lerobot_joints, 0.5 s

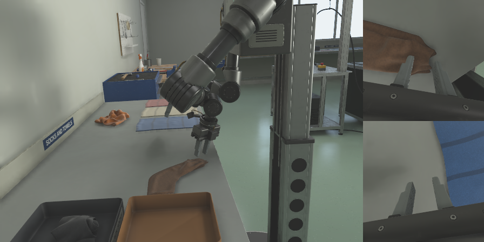R joints 0 -8 12 115 68 -88 -84, 418 -347 925, 42 1 -91, 3 -100 1, 32. L joints 47 15 -109 113 -66 -64 129, 269 72 864, 23 -15 -96, -76 -64 -8, 35. Torso joints 940. Base. Camera 338 1214 1321, 0 -96 -27, -100 1 -5
{"right_j1.pos": 0.3, "right_j2.pos": -8.0, "right_j3.pos": 12.4, "right_j4.pos": 114.7, "right_j5.pos": 67.8, "right_j6.pos": -88.2, "right_j7.pos": -83.8, "right_grip.pos": 30, "left_j1.pos": 47.0, "left_j2.pos": 15.3, "left_j3.pos": -108.9, "left_j4.pos": 113.3, "left_j5.pos": -66.4, "left_j6.pos": -63.9, "left_j7.pos": 128.8, "left_grip.pos": 32, "t1.pos": 939.9, "forward.pos": 0.0, "left.pos": 0.0, "turn_left.pos": 0.0}

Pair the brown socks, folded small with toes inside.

{"right_j1.pos": 0.3, "right_j2.pos": -8.0, "right_j3.pos": 12.4, "right_j4.pos": 114.7, "right_j5.pos": 67.8, "right_j6.pos": -88.2, "right_j7.pos": -83.8, "right_grip.pos": 30, "left_j1.pos": 46.3, "left_j2.pos": 16.8, "left_j3.pos": -110.6, "left_j4.pos": 111.5, "left_j5.pos": -57.4, "left_j6.pos": -64.0, "left_j7.pos": 120.5, "left_grip.pos": 32, "t1.pos": 939.9, "forward.pos": 0.0, "left.pos": 0.0, "turn_left.pos": 0.0}
